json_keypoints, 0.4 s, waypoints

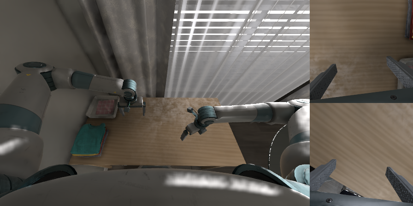R 355 -241 913, -1 0 -100, 42 -91 0, 128. L 481 145 962, 1 8 -100, -7 99 8, 128. Base. Head 0 54. Camera 128 -2 1591, 58 0 -82, 0 -100 0
{"right": {"points": [355.8, -241.0, 1033.1, 323.7, -173.9, 913.2, 386.2, -308.1, 912.9]}, "left": {"points": [480.0, 135.9, 1082.1, 475.6, 219.0, 968.3, 486.0, 71.9, 956.6]}, "base": [0.0, 0.0, 0.000], "head": [-0.002, 0.951]}

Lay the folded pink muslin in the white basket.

{"right": {"points": [355.9, -240.7, 1033.1, 323.8, -173.7, 913.3, 386.3, -307.9, 913.0]}, "left": {"points": [475.2, 129.5, 1082.1, 470.6, 211.5, 967.6, 480.7, 64.3, 957.3]}, "base": [0.1, -0.1, 0.000]}
